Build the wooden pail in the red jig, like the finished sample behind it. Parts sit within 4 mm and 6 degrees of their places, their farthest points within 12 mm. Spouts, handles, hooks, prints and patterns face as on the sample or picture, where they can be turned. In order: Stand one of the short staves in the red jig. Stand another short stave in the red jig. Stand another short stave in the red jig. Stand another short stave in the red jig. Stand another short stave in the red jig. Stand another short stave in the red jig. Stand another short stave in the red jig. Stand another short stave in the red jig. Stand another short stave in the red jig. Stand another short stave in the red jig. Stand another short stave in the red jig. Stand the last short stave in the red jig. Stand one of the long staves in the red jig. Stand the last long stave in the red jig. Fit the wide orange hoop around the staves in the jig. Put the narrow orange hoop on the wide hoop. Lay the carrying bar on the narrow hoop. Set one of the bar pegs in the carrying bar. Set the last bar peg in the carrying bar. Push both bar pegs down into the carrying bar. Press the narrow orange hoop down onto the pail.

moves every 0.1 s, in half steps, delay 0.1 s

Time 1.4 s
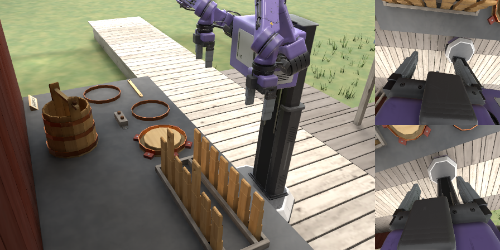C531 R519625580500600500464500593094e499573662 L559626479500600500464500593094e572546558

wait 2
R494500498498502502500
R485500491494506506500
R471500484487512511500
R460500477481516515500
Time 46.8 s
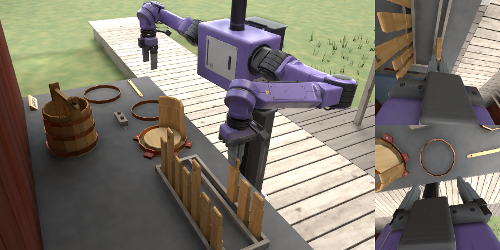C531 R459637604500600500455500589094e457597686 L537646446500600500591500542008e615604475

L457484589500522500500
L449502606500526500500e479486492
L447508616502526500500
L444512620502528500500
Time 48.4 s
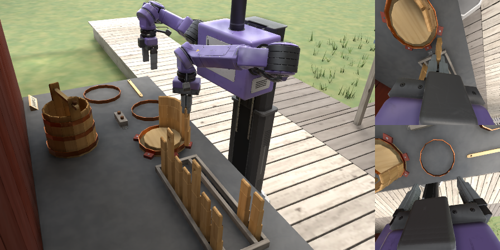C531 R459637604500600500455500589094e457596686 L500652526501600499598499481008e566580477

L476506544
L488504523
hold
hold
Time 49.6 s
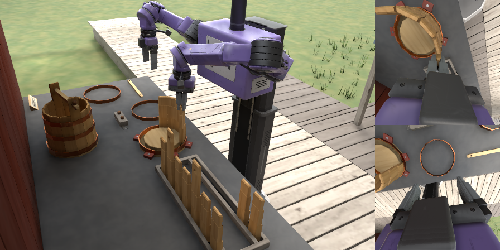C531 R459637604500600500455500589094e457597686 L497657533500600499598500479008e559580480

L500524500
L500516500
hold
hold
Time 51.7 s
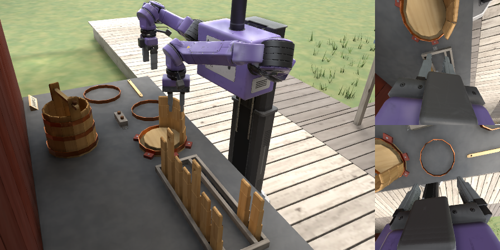C531 R459637604500600500455500589094e457597686 L491646511500600500600500508030e567579477

L468488375498454500500e506508494
L467492379498456500500
L472506395500460500500
L477522414500468500500
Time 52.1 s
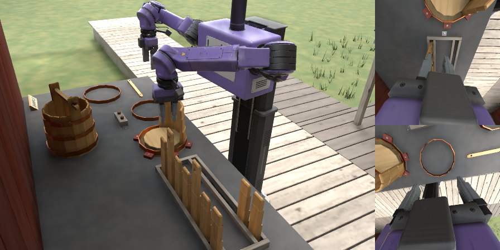C531 R459637604500600500455500589094e457597686 L485645489500600500594500535030e568581476

L485544443500478500500
L491558465498488500500
L495562486
L498556496e495526492
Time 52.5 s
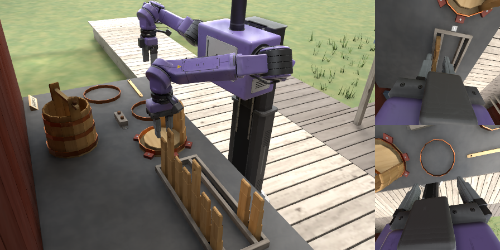C531 R459637604500600500455500589094e457597686 L483654481501600501589499545030e565585475

L500546500
L502534502
L500520500
hold
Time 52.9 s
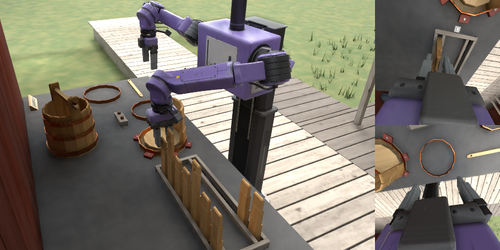C531 R459637603500600500455500589094e457597686 L483661481501600500589499545030e565588474

hold
hold
L500500502500500500470
hold
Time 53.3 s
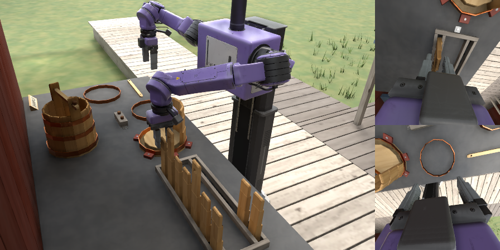C531 R459637604500600500455500589094e457597686 L483661481501600500589499545015e565588474

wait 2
L500498500
L500490500
L500476500
L500452500
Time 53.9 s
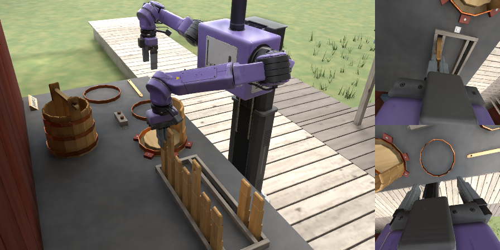C531 R459637603500600500455500589094e457597686 L483660481501600500589499545008e565587475

L500434502500498500500
L497426512500488500500
L492432525500476500500e497466516
L484450549500458500500e484464521
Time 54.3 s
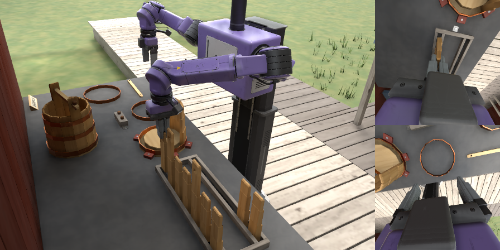C531 R459637604500600500455500589094e457597686 L483649482500600500587500548008e565581477

L476470570500442500500e472460530
L469488590500426500500e459456539
L466498598500418500500e452454548
L466500604500414500500e448454554
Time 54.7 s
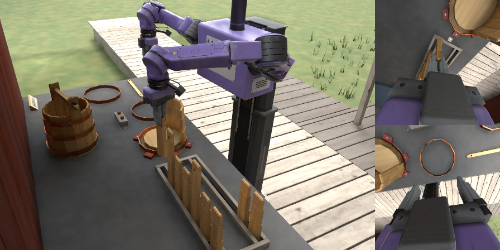C531 R459637603500600500455500589094e457596686 L478644495500600500563500577008e559574483

L468502604500412500500e447456562
L468502604500412500500e448458568
L468502602500412500500e448460574
L466500602500412500500e449464580
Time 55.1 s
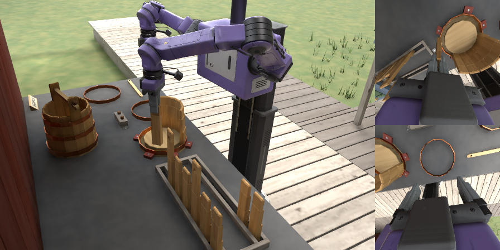C531 R459637604500600500455500589094e457597686 L472644514501600500514500599008e549566496

L466500604500412500500e451468584
L466502604500412500500e453474589
L466502602500412502500
L468504596500418502500
